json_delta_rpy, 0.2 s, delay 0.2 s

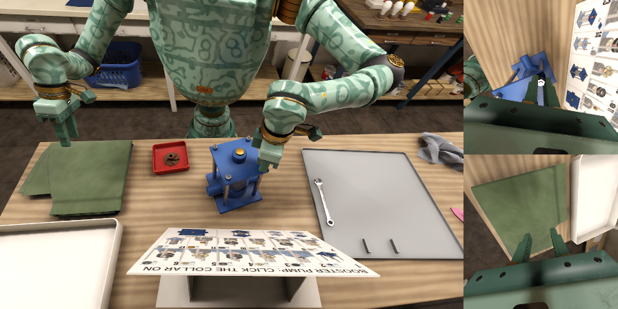R 445 -315 172, 34 -2 -94, 91 25 33, 38. L 444 226 194, 0 0 -100, 99 -13 0, 12. Base. Camera 770 148 660, -59 -2 -81, -14 99 8

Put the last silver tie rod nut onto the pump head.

{"left": {"position": {"x": -0.6, "y": 1.0, "z": -0.1}, "rotation": {"roll": -0.1, "pitch": -0.2, "yaw": -22.9}, "grip": 0.00}}
